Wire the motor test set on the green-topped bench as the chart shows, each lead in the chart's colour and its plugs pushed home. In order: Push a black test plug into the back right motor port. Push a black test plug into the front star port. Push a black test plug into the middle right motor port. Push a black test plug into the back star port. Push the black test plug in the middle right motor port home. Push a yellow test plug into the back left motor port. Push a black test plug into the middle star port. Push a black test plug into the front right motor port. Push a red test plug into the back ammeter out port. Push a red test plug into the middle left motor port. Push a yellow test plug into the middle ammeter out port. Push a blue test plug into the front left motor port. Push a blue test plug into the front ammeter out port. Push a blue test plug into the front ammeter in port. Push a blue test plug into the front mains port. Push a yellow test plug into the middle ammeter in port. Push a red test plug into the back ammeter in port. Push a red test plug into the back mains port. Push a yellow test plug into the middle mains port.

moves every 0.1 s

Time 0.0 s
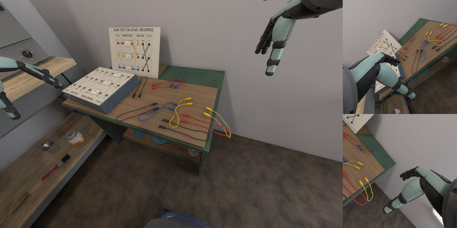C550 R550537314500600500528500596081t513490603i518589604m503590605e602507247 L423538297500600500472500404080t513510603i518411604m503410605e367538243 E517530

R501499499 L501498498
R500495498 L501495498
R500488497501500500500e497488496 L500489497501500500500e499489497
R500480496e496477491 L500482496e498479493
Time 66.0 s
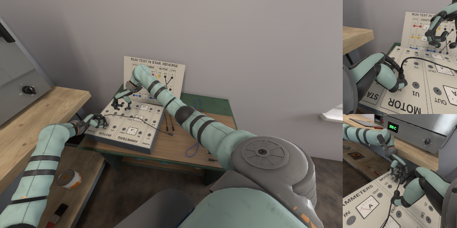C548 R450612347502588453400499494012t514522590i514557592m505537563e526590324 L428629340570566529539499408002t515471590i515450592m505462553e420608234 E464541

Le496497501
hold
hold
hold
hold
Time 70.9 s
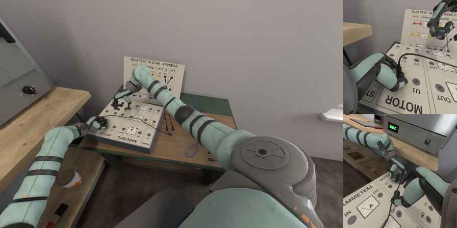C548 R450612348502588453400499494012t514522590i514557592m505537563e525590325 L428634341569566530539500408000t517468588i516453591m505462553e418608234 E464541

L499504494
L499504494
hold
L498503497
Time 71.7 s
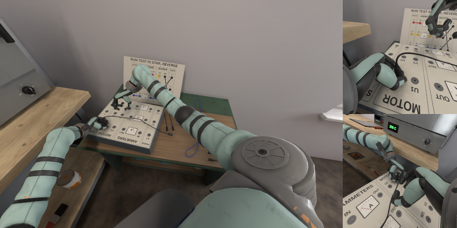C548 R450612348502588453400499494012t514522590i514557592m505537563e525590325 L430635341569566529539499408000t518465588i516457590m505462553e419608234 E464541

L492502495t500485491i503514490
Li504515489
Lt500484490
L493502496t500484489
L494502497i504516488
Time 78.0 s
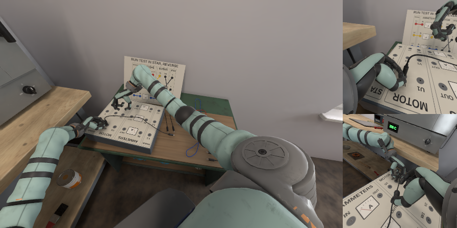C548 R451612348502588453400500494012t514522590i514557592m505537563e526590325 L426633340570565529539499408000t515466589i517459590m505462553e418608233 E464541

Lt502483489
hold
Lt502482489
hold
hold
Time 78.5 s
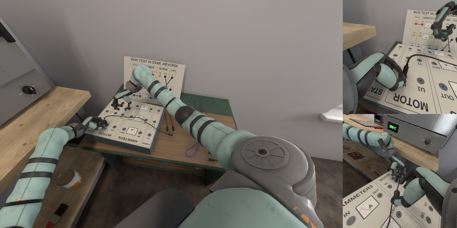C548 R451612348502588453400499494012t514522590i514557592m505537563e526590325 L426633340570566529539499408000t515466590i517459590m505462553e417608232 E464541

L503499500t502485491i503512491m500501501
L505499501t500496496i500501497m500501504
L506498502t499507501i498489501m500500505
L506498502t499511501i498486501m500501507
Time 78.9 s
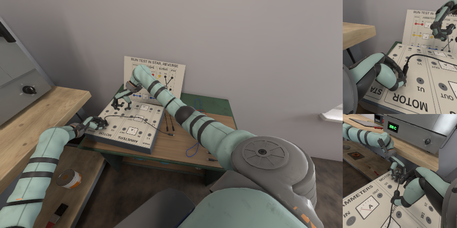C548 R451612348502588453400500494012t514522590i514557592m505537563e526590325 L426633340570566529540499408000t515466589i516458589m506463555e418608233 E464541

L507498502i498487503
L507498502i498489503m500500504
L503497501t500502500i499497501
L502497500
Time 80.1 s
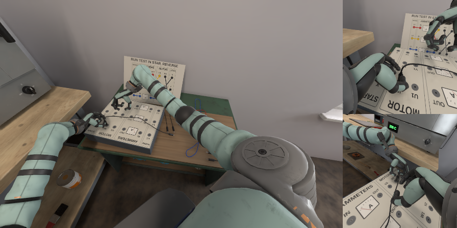C548 R450612347502588453400499494012t514522590i514557592m505537563e526590325 L428627341570566529539499408010t514477590i514444592m506463562e417606233 E464541

L501498499
hold
Li500501500
Lt501496500i501505500
L501498499i501505500
Lt500496500i500505500
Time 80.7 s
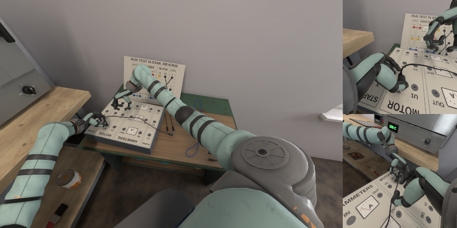C548 R450612347502588453400499494012t514522590i514557592m505537563e526590324 L429627341570566529539499408006t515474590i515448592m506463562e417606233 E464541

Li501505500
L501499499i501505500
Lt500498500i501506500
Lt500497500i500505499
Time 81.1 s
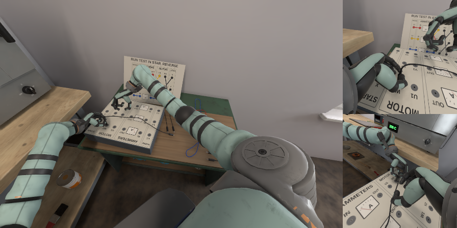C548 R450612347502588453400499494012t514522590i514557592m505537563e526590324 L429627341570566529539499408001t515472590i516454592m506463562e417606233 E464541

Lt500501500i500501499
Lt500498498i500503497
L500499498t501495497i501506496m500500497
L500500498t501492496i502507496
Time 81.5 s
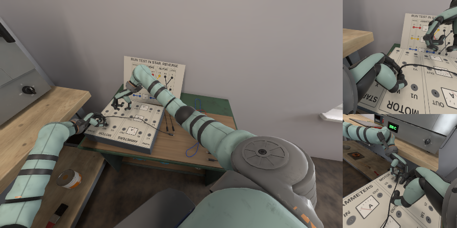C548 R450612347502588453400499494012t514522590i514557592m505537563e526590324 L429627341570566529539499408000t515471590i516456590m506463561e417606233 E464541

L499500499t501497499i501503499
L499501499t500497499i500503499m500500497
L499504500i499503499
L500505500t500496499i500504498m500500497
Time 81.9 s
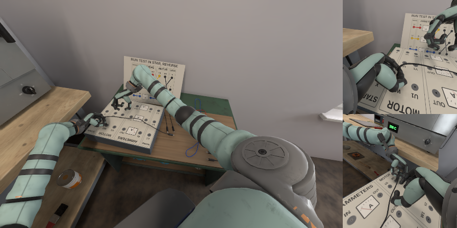C548 R450612348502588453400499494012t514522590i514557592m505537563e526590325 L428628341570566529539499408000t515469589i517458590m506463558e417606234 E464541

L501507499t500494498i501505498m500500497
L501508498
L500508496t500493497i501505498m500500498
L499507496t500492497i501506497m500499498
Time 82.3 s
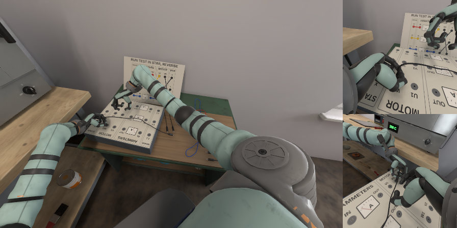C548 R450612348502588453400499494012t514522590i514557592m505537563e525590325 L429629342570566530539500408000t516468589i517459589m506463554e417607234 E464541

L498508497
L497508498
L496509499
L497508499
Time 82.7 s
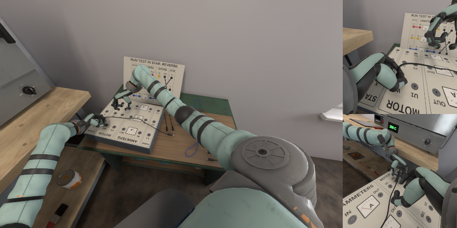C548 R450612348502588453400499494012t514522590i514557592m505537563e524590325 L428629342569566530539500408000t517468588i517459589m506462553e416606235 E464541

L499505498
L499504497
hold
hold
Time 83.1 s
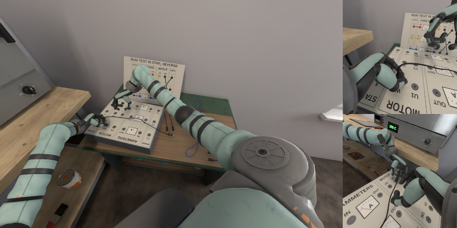C548 R450612348502588453400499494012t514522590i514557592m505537563e525590325 L428628342569566529539499408000t517468589i517459589m506462553e417606234 E464541

hold
Lt499493497i501505497
L498504497t499499499i500498500m500502503
L497504497t498506502i498489502m500503505
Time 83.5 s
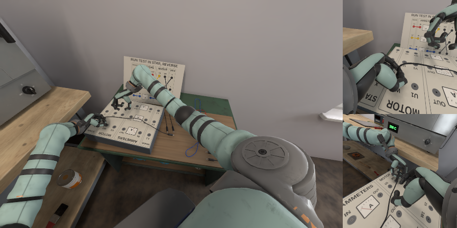C548 R450612348502588453400499494012t514522590i514557592m505537563e525590325 L428628341569566529539499408000t517468588i517458589m506463555e417607234 E464541

L497504497t498509503i498486503m500502507
L497504497t497510503i497485503m500500506
L498502497t498507501i498489502m499499505
L499498497t499502499i499497500
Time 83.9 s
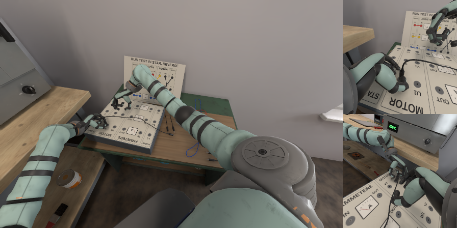C548 R451612347502588453400500494012t514522590i514557592m505537563e526590324 L428630340570566529539499408012t514478591i514442592m505464562e418607233 E464541

Lt500499499i500501500m500499501
hold
L501499499i500502500
hold
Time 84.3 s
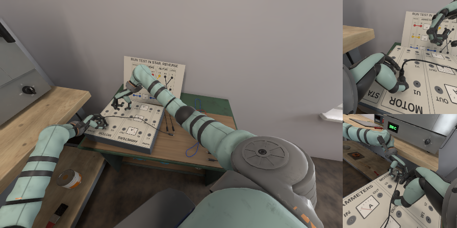C548 R450612347502588453400499494012t514522590i514557592m505537563e526590325 L428630340570566529539499408010t514477590i514444592m505463562e417607233 E464541

L500501499
hold
L501500499
hold
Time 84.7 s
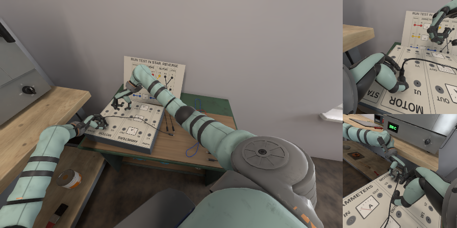C548 R450612347502588453400499494012t514522590i514557592m505537563e526590325 L428631340570566529539499408010t514477590i514444592m505463562e417607233 E464541

hold
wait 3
Lt501496500i501505500
hold
Li501505500
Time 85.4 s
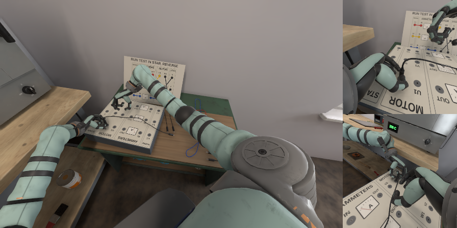C548 R450612347502588453400499494012t514522590i514557592m505537563e526590325 L428631340570566529539499408005t515474590i515449592m505463562e417607233 E464541

Lt500498500i500505500
Lt500498500i500505500
Li500501500
Lt500499499i501503498
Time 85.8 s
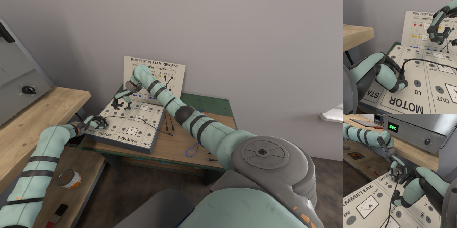C548 R450612347502588453400499494012t514522590i514557592m505537563e526590324 L428631340570566529539499408002t515473591i515452592m506463562e417607233 E464541

Lt500495497i501506496m500500497
Lt501492495i502509494
hold
Lt501491496i502510495m500500497
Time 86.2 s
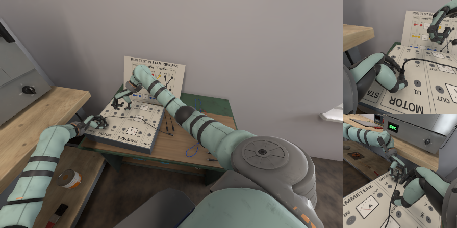C548 R450612347502588453400499494012t514522590i514557592m505537563e526590324 L428631340570566529539499408001t515472590i516452591m506463559e418607233 E464541

hold
Lm500500497
Li500510494m500500497
hold
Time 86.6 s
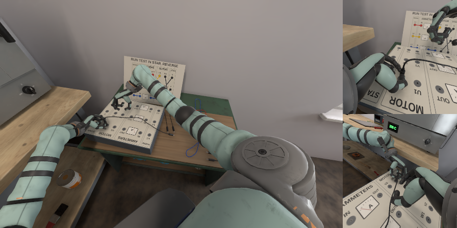C548 R450612347502588453400499494012t514522590i514557592m505537563e526590324 L428631340570566529539499408001t515472590i516452592m506463556e417607233 E464541

L501499499t502487494i501513492m500500498
L501503498t503482489i504517488m500499498
L500505496
L501507496t502481489i504518488
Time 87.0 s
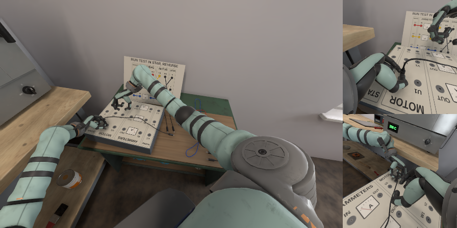C548 R450612348502588453400499494012t514522590i514557592m505537563e526590325 L427631340570565530539500408002t516472590i515452591m506462553e417607233 E464541

L502507497m500500499
L503507497
L503507498
L504507499
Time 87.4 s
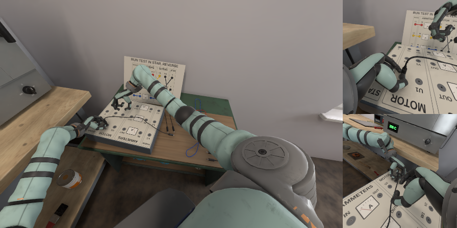C548 R450612348502588453400499494012t514522590i514557592m505537563e526590325 L427633340570565530540500408001t516471590i515453591m506462553e418608233 E464541

L504506500
L503506499
L503504498
L503501498
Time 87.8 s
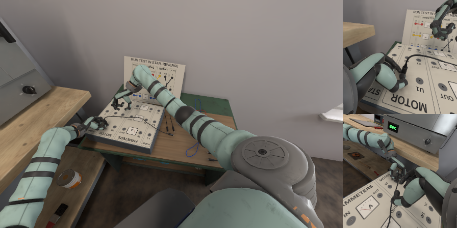C548 R450612348502588453400499494012t514522590i514557592m505537563e526590325 L427633340570565530540499408001t516471590i515452592m506462553e418608233 E464541

L504499499
L504499499
hold
hold
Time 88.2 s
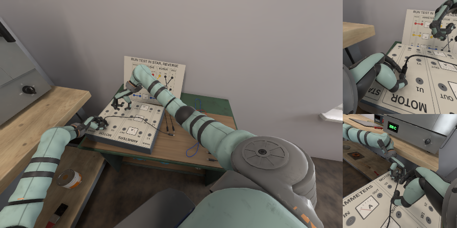C548 R451612347502588453400500494012t514522590i514557592m505537563e526590325 L427633340570565529540499408001t516471590i515452592m506462553e418608233 E464541

L504499499t501488493i503513492
L505498500t500497499i501504499
L506498500t500501500i500499500
L506498501t500502500
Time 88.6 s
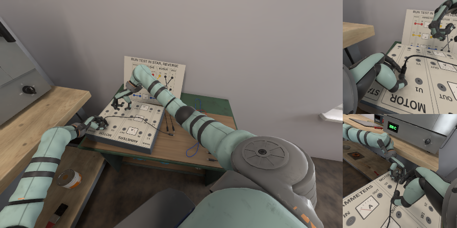C548 R451612347502588453400500494012t514522590i514557592m505537563e526590325 L428633340570565529539499408001t515471590i515451593m506462553e418608233 E464541

L506496501t501503500i500498499
L504494500t501503500i500498499
L502490500t500506501i499493499m500501502
L501487499t499505500m500501506
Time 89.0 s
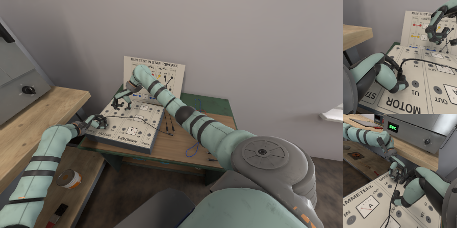C548 R450612347502588453400499494012t514522590i514557592m505537563e526590324 L429630341570566529539499408009t515476591i515446592m506463554e418607233 E464541

L500487499t499502500i499496500m500502506
L500488499m500501506
Li500501500m500500504
L501497499m500499503
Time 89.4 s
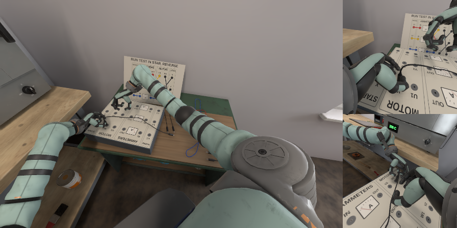C548 R450612347502588453400499494012t514522590i514557592m505537563e526590324 L429627341570566529539499408010t515477590i514444592m506464561e417606233 E464541

hold
hold
Lt500498500i500503500
Lt500495500i501505500
hold
